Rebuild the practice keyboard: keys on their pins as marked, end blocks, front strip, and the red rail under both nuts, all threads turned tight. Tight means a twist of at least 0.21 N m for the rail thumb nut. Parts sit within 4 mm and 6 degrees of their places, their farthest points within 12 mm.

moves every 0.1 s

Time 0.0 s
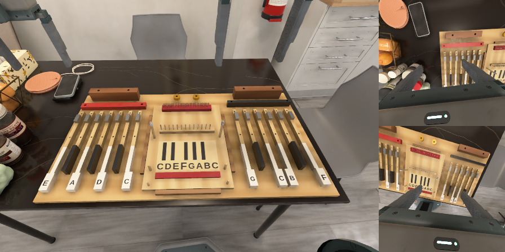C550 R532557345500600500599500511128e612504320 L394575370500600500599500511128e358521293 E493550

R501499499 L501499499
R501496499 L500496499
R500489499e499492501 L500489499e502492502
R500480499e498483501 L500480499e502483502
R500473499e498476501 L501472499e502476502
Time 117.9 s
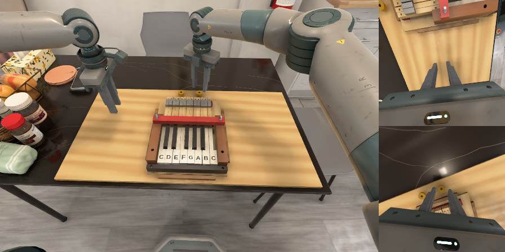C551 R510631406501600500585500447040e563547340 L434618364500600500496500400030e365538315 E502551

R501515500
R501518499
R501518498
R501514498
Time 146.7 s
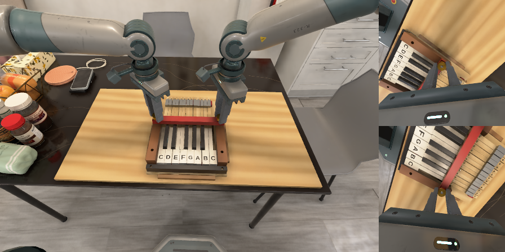C551 R525620353499600500468500595027e595512325 L470621355501600501431500572026e389539333 E502551

R500498499500455500500e504511503 L500497498500455500500e503495501
R500500499500442500500 L500499499500442500500
R500500499500433500500 L500500500500434500500
R500500499500430500500 L500499500500430500500e504495501
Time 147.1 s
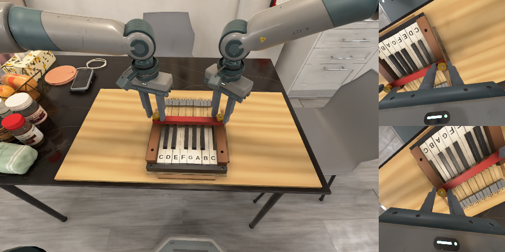C551 R525620353500600500421500561036e597516326 L470620355500600501403500522036e389538333 E502551

R500499499501428500500 L500499499500428500500
R500499499500428500500e506515503 L500499499500428500500
R501499499500428500500 L500499498500428500500
R500499499500428500500 L500499499500428500500e504494501
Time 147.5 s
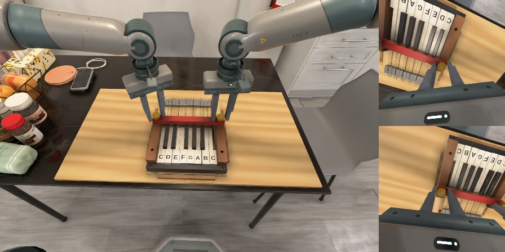C551 R525620353500600500401500485036e599521327 L470620355500600501416500445036e390536333 E502551

R501500499500428500500 L500499499500427500500
R500499499500427501500e504512502 L500499499500427500500
R501500499500427500500 L501499499500427500500
R500499499500427500500 L500499499500428500500e505494501
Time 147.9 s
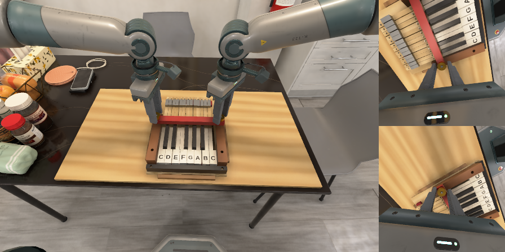C551 R525620353500600499443500418036e601524327 L470620355499600500483500401036e391534333 E502551

R500499499500428500500 L500499499500428500500
R500499499500428500500 L500499499500428500500
R500499499500428501500e503511502 L500499499500428500500e503494500
R500499499500428500500 L500499499500428500500
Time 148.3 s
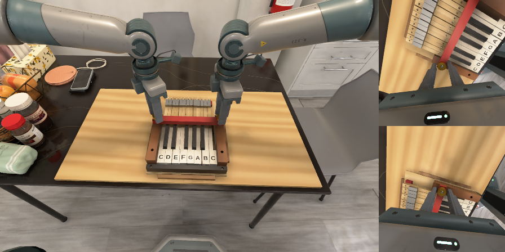C551 R525620353500600500521500402036e602528328 L470620355499600500560500420036e391532333 E502551

R500499499500428500500 L501499499500427500500
R500499499500428500500 L501499499500427500500e503493500
R501499499500427500500 L500499499500427500500
R500499499500427500500e502508501 L500499499500428500500
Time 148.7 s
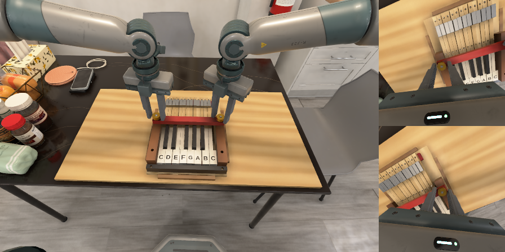C551 R525620353500600500585500448036e603531328 L470621355500600499599500489036e392530332 E502551

R500500499500427500500 L500499499500428500500e503492499
R500499499500431500500 L500499499500432500500
R500499499500451500500 L500499499500450500500
R500499499500472500500
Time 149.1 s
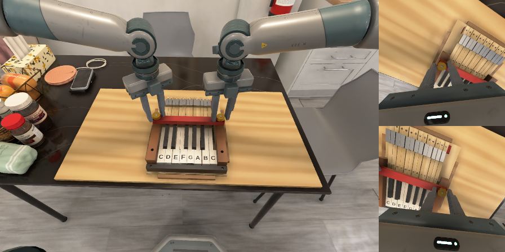C551 R525620353500600500598500521036e604533328 L470620355500600499580500560036e393527332 E502551

hold
hold
L500499499500499500500
hold
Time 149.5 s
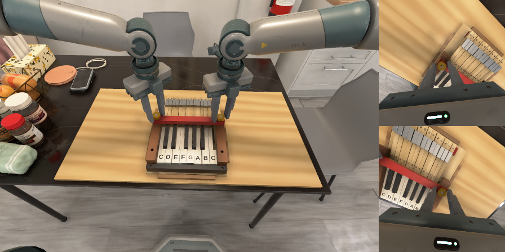C551 R525620353500600500595500530036e604534328 L470620355500600499574500567036e393526332 E502551

hold
R500499499500513500464 L500499499500513500464
R500499499500528500500e499496500 L500499499500527500500
R500499499500546500500 L500499499500546500500
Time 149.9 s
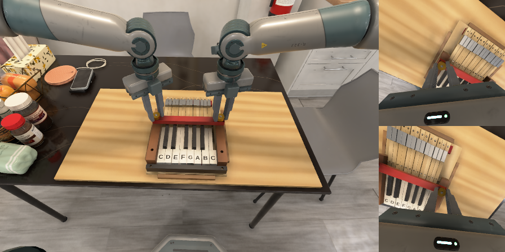C551 R525620353500600500599500513025e603534328 L470620355500600499584501554026e392527332 E502551

R499499499500560500500 L500499499500559500500e499507502
R499499499500568500500 L500499499500568500500
R499499499500572500500e496492500 L500499499500572499500e499508501
R499499499500573500500 L500499499500573499500
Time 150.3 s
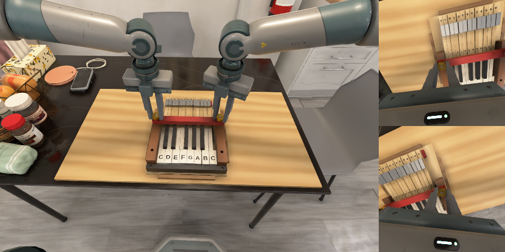C551 R525620353500600500581500442025e603531328 L470620355499600499598500482025e392529332 E502551

R499499499500574500500 L500499499500574499500
R499499499500574500500e496492500 L501499499500574499500e499509502
R499499499500574500500 L501499499500574500500
R499499499500574500500 L501499499500574500500
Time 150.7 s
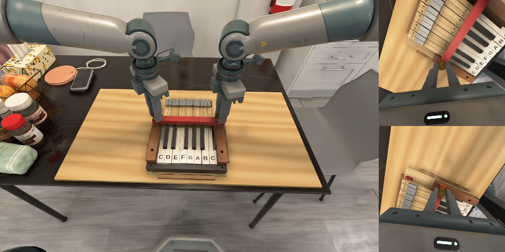C551 R525621353500600500512500401025e602528328 L470620355499600500553500415025e391532333 E502551

R499499499500574500500e495490500 L501499499500574500500e498507500
R499499499500574500500 L501499499500574500500
R499499499500574500500 L501499499500574500500
R499499499500574500500e494489499 L501499499500574500500e499507501
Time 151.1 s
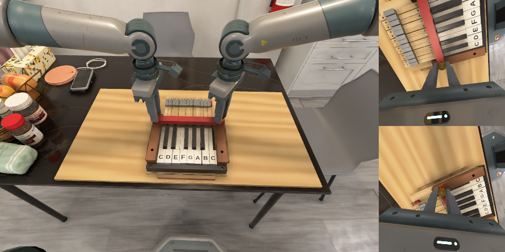C551 R525620353500600499434500425025e601525327 L470620356499600501473500404025e391534333 E502551

R499499499500574500500 L501499499499574500500
R499498499500574500500 L501499498499574500500e500505501
R499498499500574500500 L501499498500574500500
R499498499500574500500 L501499498500575500500
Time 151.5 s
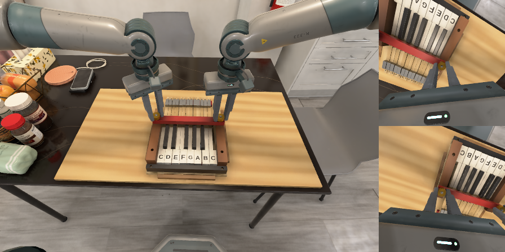C551 R525620353500600500400500498025e599521326 L470620356500600501410500456025e390536333 E502551

R499498499500574500500e490486499 L501499498500575500500e500506501
R499498499500574500500 L501499498500574500500
R499498499500574500500 L501499498500574500500
R499498499500574500500 L500499498500574500500e500506501
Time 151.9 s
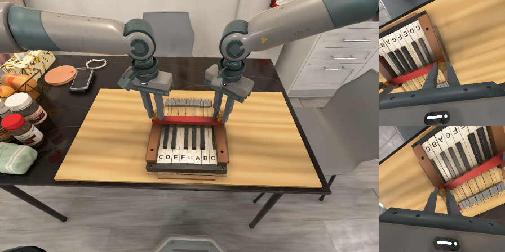C551 R525620353499600500431500573025e597516326 L470620356500600501407500537025e389538333 E502551

R499498499500571500500 L500499498500570500500
R499498499500551500500 L500499498500551500500
R499498499500529500500 L500499498500529500500
hold
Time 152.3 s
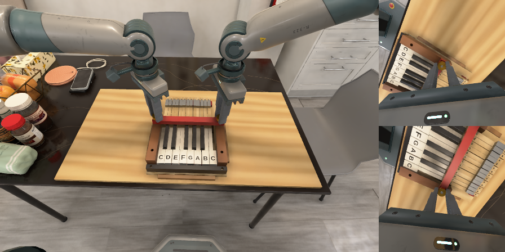C551 R525621353500600500477500597025e595512325 L470621355501600500439500579025e389539333 E502551

R499498499500506500500
hold
hold
hold
L500498498500489500511
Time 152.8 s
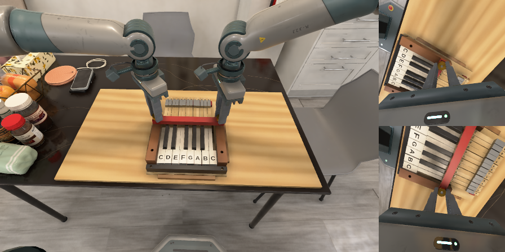C551 R525621353500600500479500598025e594512325 L470621355501600500441500581025e389540333 E502551

L500498498500477500500
L500498499500462500500e504496501
L500499499500451500500
L500499500500444500500
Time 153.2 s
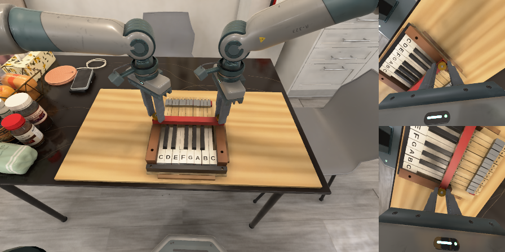C551 R525621353500600500479500598025e594512325 L470620355501600500417500555036e389538333 E502551

L500499499500441500500
L500499499500439500500e503496501
L500499499500439500500
L500499499500439500500
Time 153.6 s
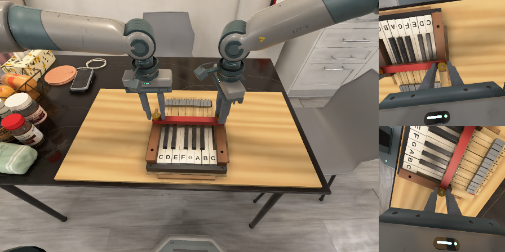C551 R525621353500600500479500598025e594512325 L470620355500600501400500491036e389537333 E502551

L500499499500442500500e504495501
L499500499500458500500
L499499499500476500500
hold
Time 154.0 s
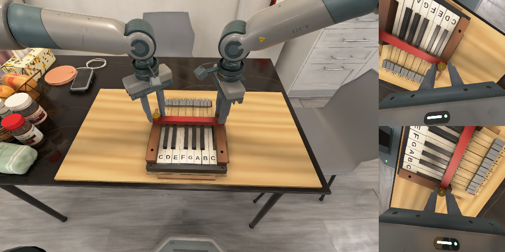C551 R525621353500600500480500598025e594512325 L470620355500600500418500443036e390536333 E502551

hold
L500499499
hold
L500499499500504500464
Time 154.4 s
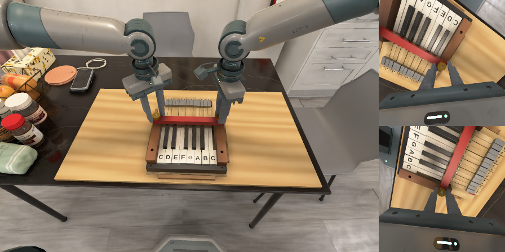C551 R525621353500600500480500598025e594512325 L470620355500600500420500440036e390536332 E502551

L500499499500511500500
L500499499500520500500
L500499499500528500500
L500499499500528500500
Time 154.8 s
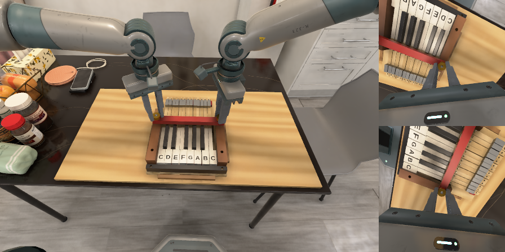C551 R525621353500600500480500598025e594512325 L470620355500600500410500456025e390536333 E502551

L500499499500519500500
hold
hold
hold
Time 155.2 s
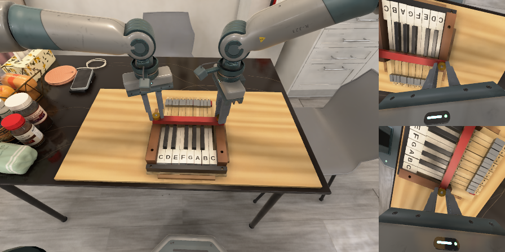C551 R525621353500600500480500598025e594512325 L470620355500600500404500471025e389537333 E502551

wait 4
L501500499
hold
hold
L500500499500507500500
L500500499500515500500
L500500499500525500500e502501501
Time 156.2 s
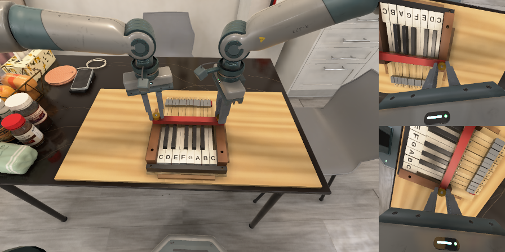C551 R525621353500600500480500598025e594512325 L470620355500600500403500477025e390537333 E502551

L500500499500530500500
L501500499500525500500
hold
hold
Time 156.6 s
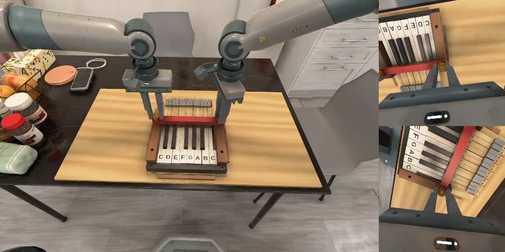C551 R525620353500600500480500598025e594512325 L470620355500600500400500504025e390537333 E502551

hold
hold
hold
L501500499501511500500
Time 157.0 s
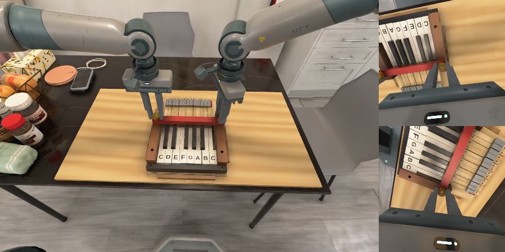C551 R525620353500600500480500598025e594512325 L470620355500600500400500506025e390537333 E502551

L501500499501519500500
L501500499500518500500
hold
hold
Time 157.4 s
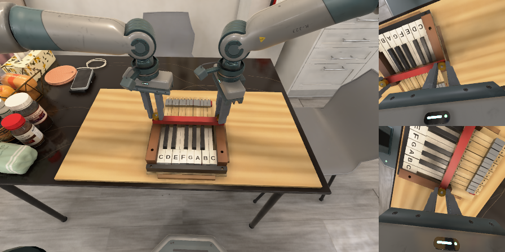C551 R525620353500600500480500598025e594512325 L470620355500600500402500521025e390538333 E502551

hold
hold
hold
R500498499500500500535 L501500499501502500535
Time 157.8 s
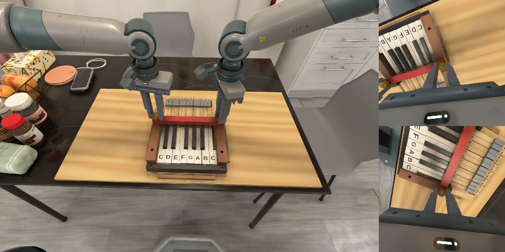C551 R525620353500600500480500598025e594512325 L470620355500600500402500522028e390538333 E502551

hold
hold
R500499500
R500496500 L500495499
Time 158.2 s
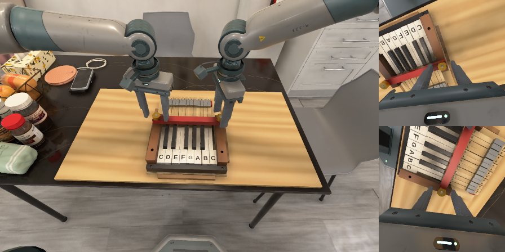C551 R525620354500600500480500598060e594512325 L470621355500600501403500523060e390538333 E502551

R500490499e500495498 L500489499
R504480499e504489493 L496480499
R510471498 L490471498
R523466496 L477466497499500500500e479483485
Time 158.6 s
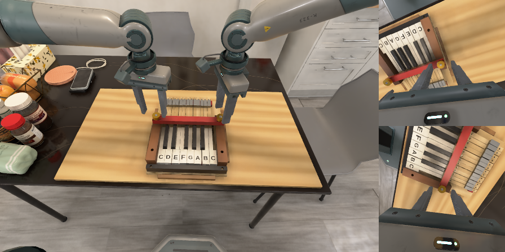C551 R527614353500600500480500598060e595508323 L468614355500600501403500523060e388535332 E502551

R538465495 L462464497e468483477
R551467493 L449466497e458487470
R559470493 L442469497e455492466
R558474493 L443474497e457496466
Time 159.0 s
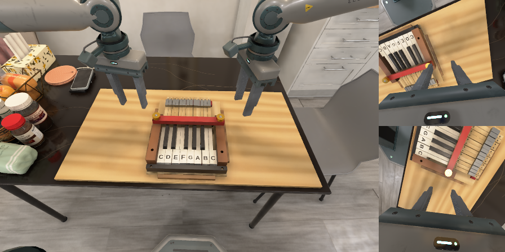C551 R543603352500600501480499598060e609504314 L452603355500600500403500524060e376530323 E502551

R553480493 L448479497e464498469
R542485494 L458485497
R530490496 L470490498
R519494498 L481494498
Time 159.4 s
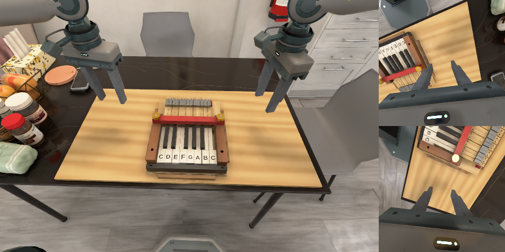C551 R556599350500600500480500598060e622504304 L439599355500600500403500524060e365530314 E502551

hold
R504498499
hold
hold
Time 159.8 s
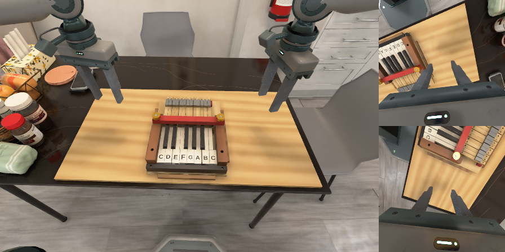C551 R557598350500600500480500598060e623504303 L438598355500600500403500524060e364530312 E502551

hold
hold
R501499499
hold
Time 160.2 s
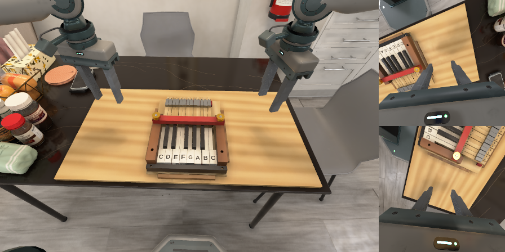C551 R557598350500600500480500598060e623504303 L438598355500600500403500524060e364530312 E502551

hold
hold
hold
hold
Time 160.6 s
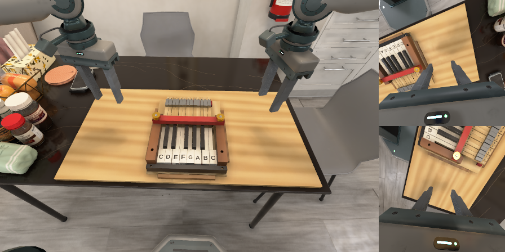C551 R558598350500600500480500598060e623504303 L438598355500600500403500524060e364530312 E502551

done
